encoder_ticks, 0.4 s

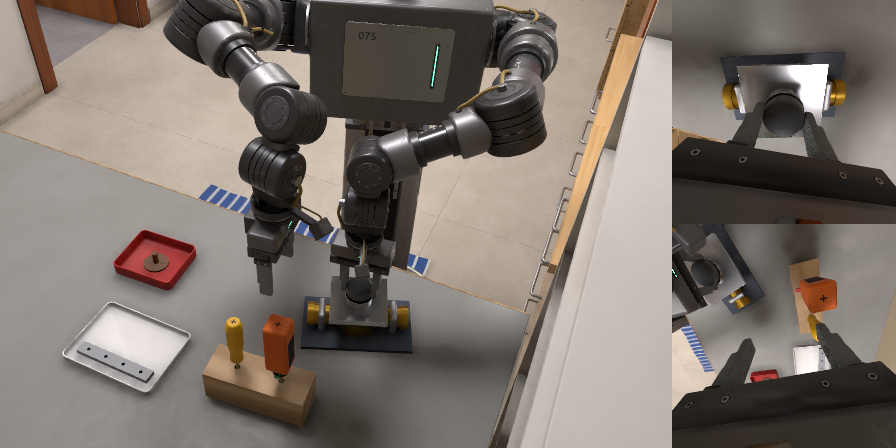R joints 118 11 -123 73 -72 34 -108, 618 -174 284, 0 0 -100, 97 -23 0, 80. L joints 100 -8 -113 84 -66 12 -9, 496 -37 118, 1 0 -100, -21 -98 0, 48. Torso joints 747. Base. Camera 1359 -41 1094, -73 -4 -69, -9 100 3
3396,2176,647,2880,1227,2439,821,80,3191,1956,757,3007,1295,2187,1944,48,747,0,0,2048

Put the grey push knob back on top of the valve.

3394,2175,646,2878,1228,2439,820,80,3193,1955,758,3002,1293,2193,1940,68,748,0,0,2048
